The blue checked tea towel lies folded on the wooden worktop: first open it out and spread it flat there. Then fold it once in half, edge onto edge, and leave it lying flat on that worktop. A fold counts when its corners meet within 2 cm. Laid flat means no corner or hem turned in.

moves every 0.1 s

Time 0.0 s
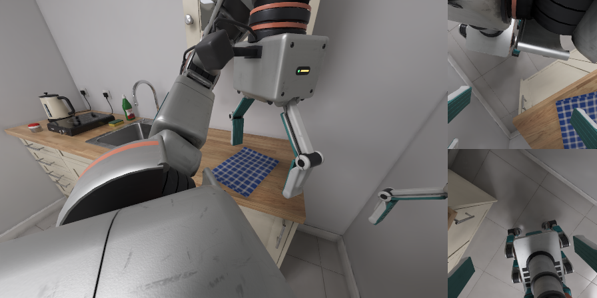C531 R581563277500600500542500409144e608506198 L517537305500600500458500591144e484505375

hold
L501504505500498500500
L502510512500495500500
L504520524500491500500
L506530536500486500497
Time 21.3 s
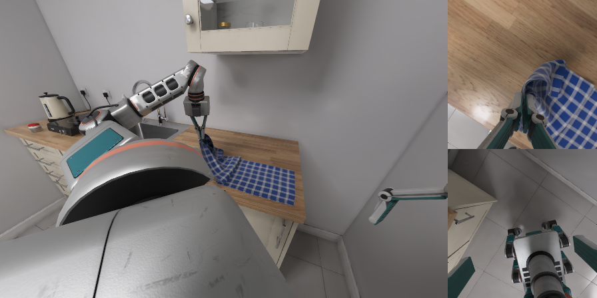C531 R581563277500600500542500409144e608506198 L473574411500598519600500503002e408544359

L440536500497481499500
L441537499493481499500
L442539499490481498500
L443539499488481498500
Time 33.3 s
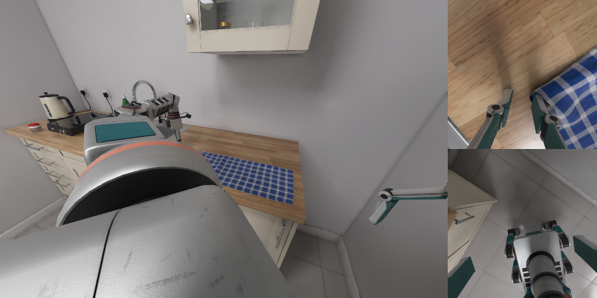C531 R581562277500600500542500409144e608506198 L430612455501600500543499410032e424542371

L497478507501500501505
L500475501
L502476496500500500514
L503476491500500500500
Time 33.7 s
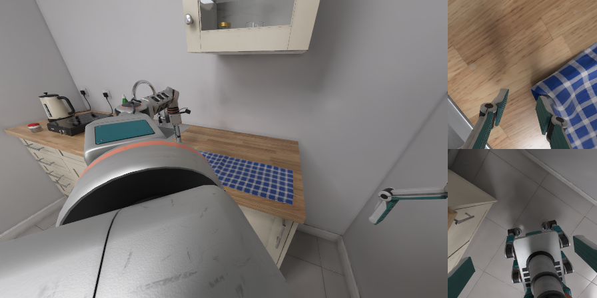C531 R581562277500600500542500409144e608506198 L430604456500600500543500410046e425541372

L504474489500500500504e487494492
L505475489
L504478490
L503487493
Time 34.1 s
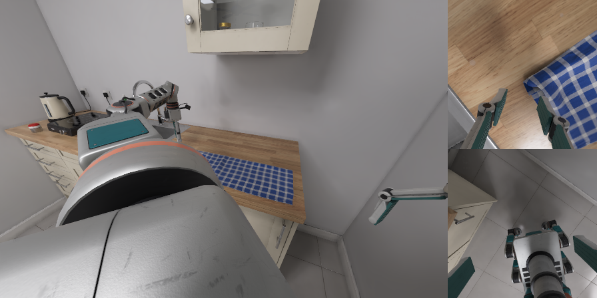C531 R581563277500600500542500409144e608506198 L431597453500600501543501410050e422539370

hold
L501498499
hold
hold
hold
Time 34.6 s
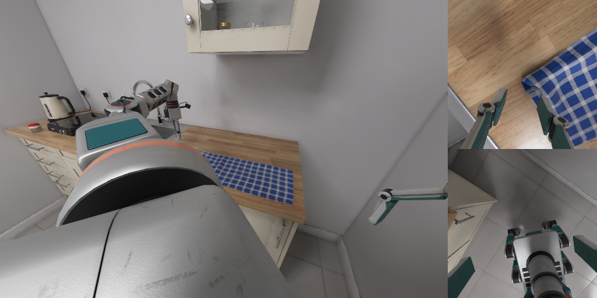C531 R581563277500600500542500409144e608506198 L431596453500600500543500410050e421538369

L506497493503502501500
L513493485506504502500
L522489474510507503500
L528487465512509503500
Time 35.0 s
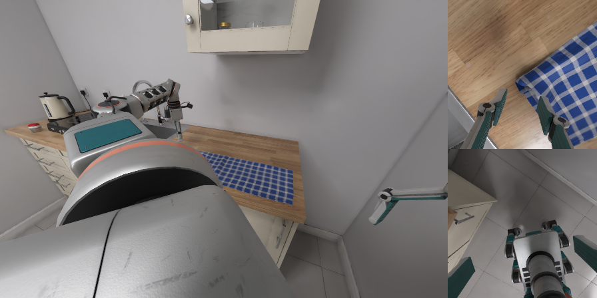C531 R581563277500600500542500409144e608506198 L435594449498600506540506408050e415538364

L535487457515511504500e457502459
L540488452517513504500e459506457
L545490447513515504500e469504465
L548492444505516502500e483499479
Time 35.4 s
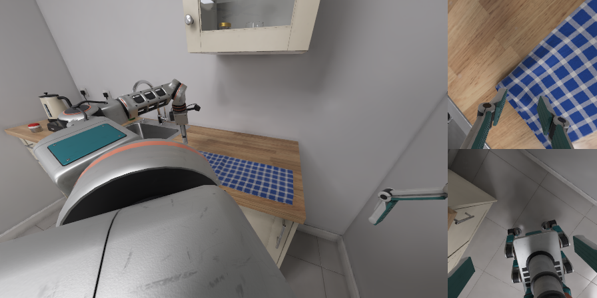C531 R581563277500600500542500409144e608506198 L446591436495597523527523407050e403538352

L550496443496517501500e495496493
L551499443490517501500e503495503
L551502442488517500500e507496508
L552503442488517500500e510498512
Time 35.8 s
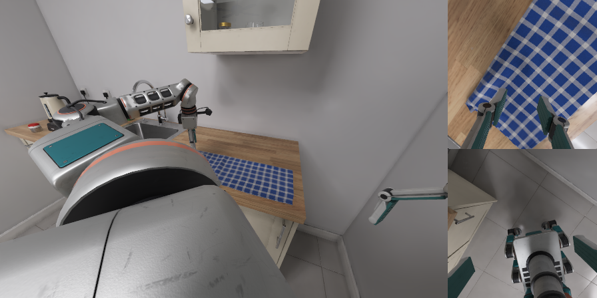C531 R581563277500600500542500409144e608506198 L463590416498598518508518402050e401537350

L552505442488518500500e513499515
L552508443487518500500e515502518
L550512444488518500500e517505520
L550517445489518500500e520506522
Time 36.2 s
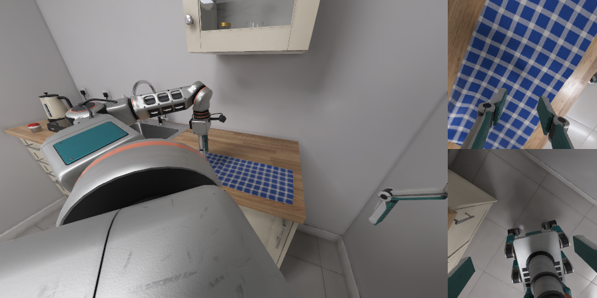C531 R581563277500600500542500409144e608506198 L479592399499600506489506401050e405537355

L548522446492517500500e519509521
L545526449494517500500e520510521
L538526456497515500500e518510518
L530523465498512499500
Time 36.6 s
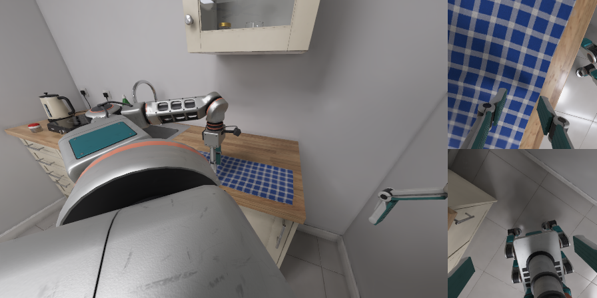C531 R581563277500600500542500409144e608506198 L493600384499600500472500404050e412540362

L520517477
L511510487499504499500
hold
hold
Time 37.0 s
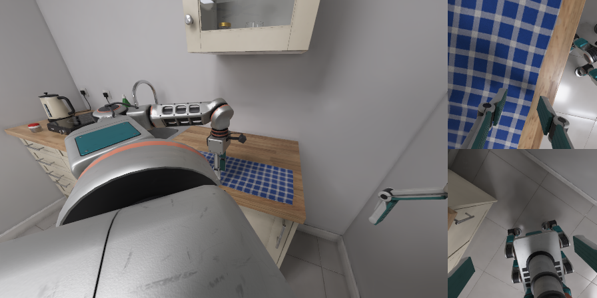C531 R581563277500600500542500409144e608506198 L497603380500600500467500406050e414541364

hold
hold
L500508504
L501516508
L501521509
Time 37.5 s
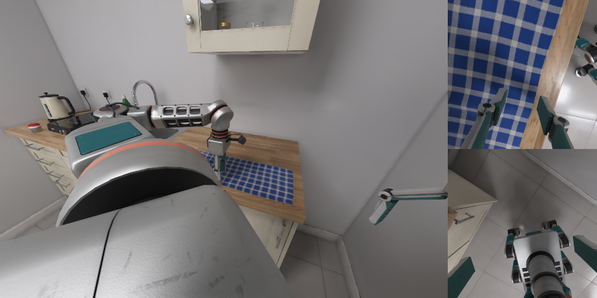C531 R581563277500600500542500409144e608506198 L497605381500600500467500406050e414541364

L501522508
L501520505
L501518502
L500513501
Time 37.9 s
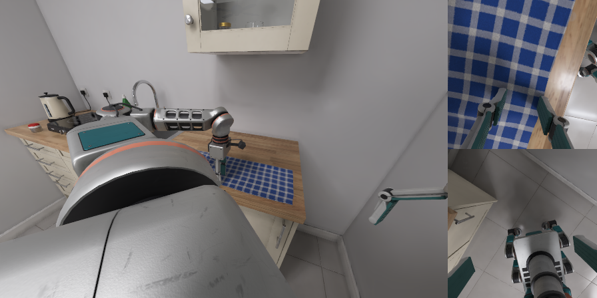C531 R581563277500600500542500409144e608506198 L497612383500600499467499406050e415541365

hold
hold
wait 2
L500502502501500500490
L501502504501500500490
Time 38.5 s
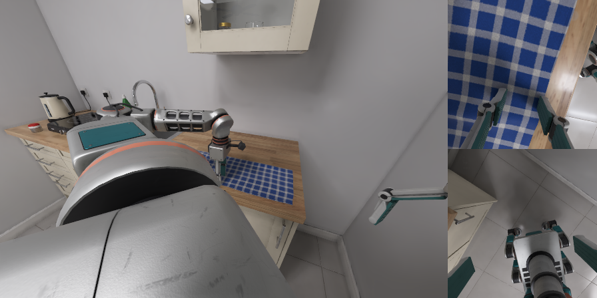C531 R581563277500600500542500409144e608506198 L497613383500600500467500406050e415541365

L502502506501500500490
L502502507500500500490
L502502507500501500490
L502503506500501500490
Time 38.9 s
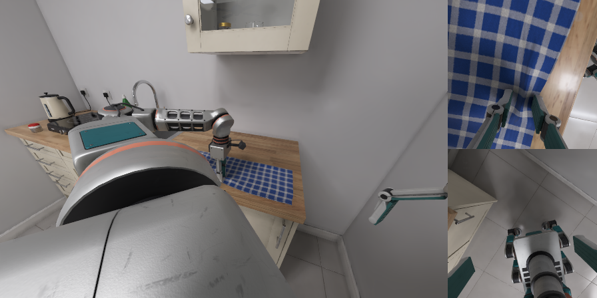C531 R581563277500600500542500409144e608506198 L498613384500600500467500406031e416541366

L502503506501500500490
L502503506501500500490
L502502505501500500490
L501502504500500500490
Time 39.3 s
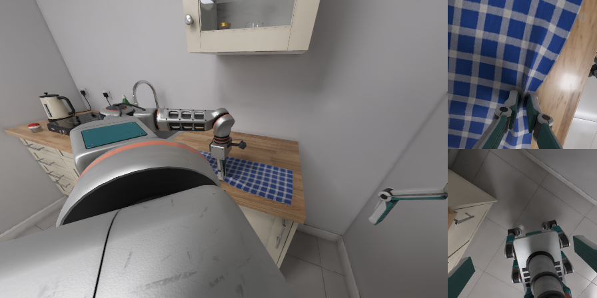C531 R581563277500600500542500409144e608506198 L498613386500600500467500406015e417541366

L500502502500500500495
L500500502500500500495
L502492504
L503483508e504502503
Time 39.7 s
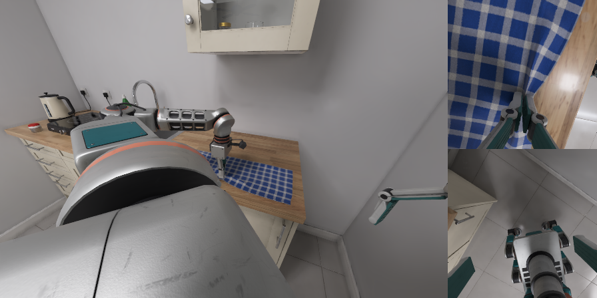C531 R581563277500600500542500409144e608506198 L499613387500600500467500406002e417541366

L504476511
L504474512
L503481509
hold
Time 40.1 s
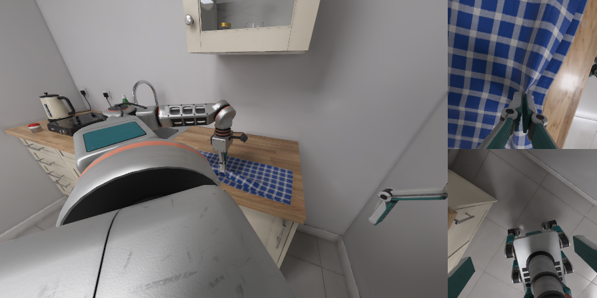C531 R581563277500600500542500409144e608506198 L500607390500600500466500406002e419542368

hold
hold
hold
hold
L502492504501500499500
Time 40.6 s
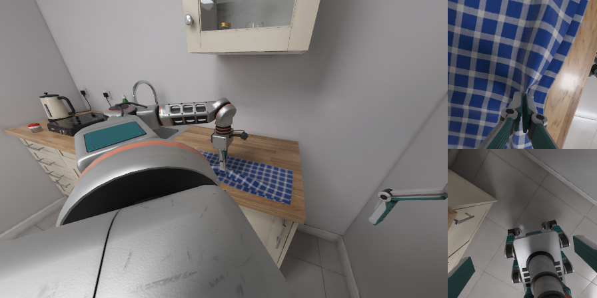C531 R581563277500600500542500409144e608506198 L500605390500600500467500406002e419542368

L504482510502500499500
L507468517503500499500
L509458523505500499500
L511450527508500497500
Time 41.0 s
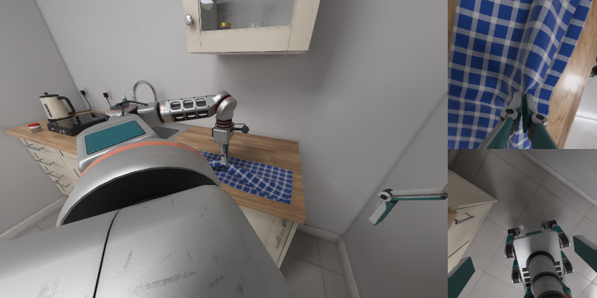C531 R581563277500600500542500409144e609506198 L501599394501600502467502406002e421541369

L512446530512500496500e510500507
L513445533513500496500
L514446536514500497500
L516451540513500497500
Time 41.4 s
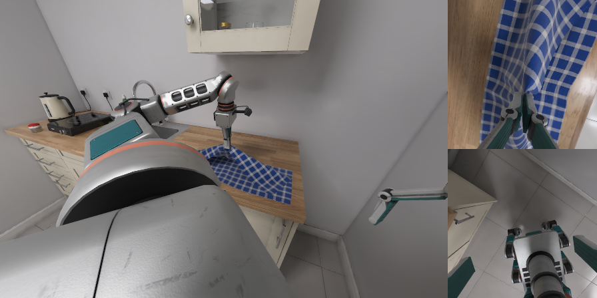C531 R581563277500600500542500409144e609506198 L505583403505599513467514407002e425540372

L518457545513500497500
L519467551514499496500
L521479556515499495500
L522496558514500495500
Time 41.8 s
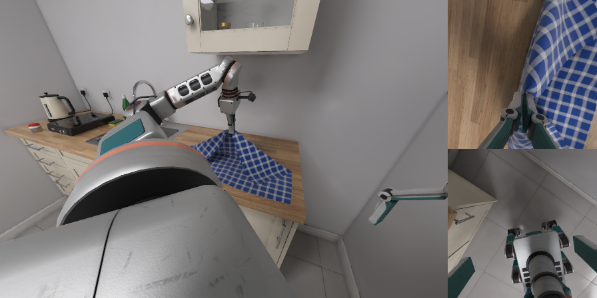C531 R581563277500600500542500409144e608506198 L511569419509595528468530410002e432541376

L522510558512500496500
L521524555507500498500
L519534550502500499500
L517543545496500501500
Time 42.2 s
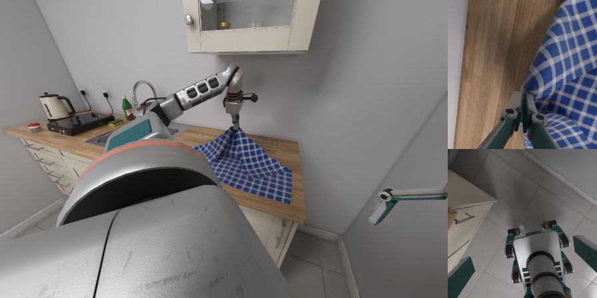C531 R581563277500600500542500409144e608506198 L517573435511592536469538413002e439543379

L515549541493500502500
L514552536493500502500
L513552533494500501500
L510545527496500500500
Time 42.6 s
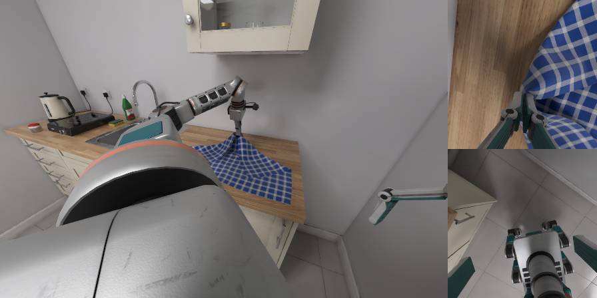C531 R581563277500600500542500409144e608506198 L522589448509595529468531410002e448547382

L508537521497500500500
L506528516
L506523515
L506522515
